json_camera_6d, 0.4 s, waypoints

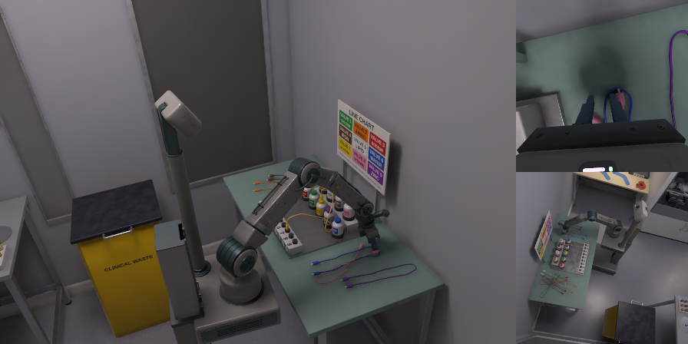R 501 313 1826, 33 77 55, 22 50 -84, 28. Base. Camera 1295, -9 -85 -53
{"arm": {"position": [0.501, 0.313, 1.826], "rotation": [0.919, -0.395, 0.005, 0.220, 0.501, -0.837], "gripper": 0.028}, "base": [0.000, 0.000, 0.000]}

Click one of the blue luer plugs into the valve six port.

{"arm": {"position": [0.487, 0.283, 1.805], "rotation": [0.921, -0.389, 0.010, 0.220, 0.500, -0.838], "gripper": 0.028}, "base": [0.000, 0.000, 0.000]}
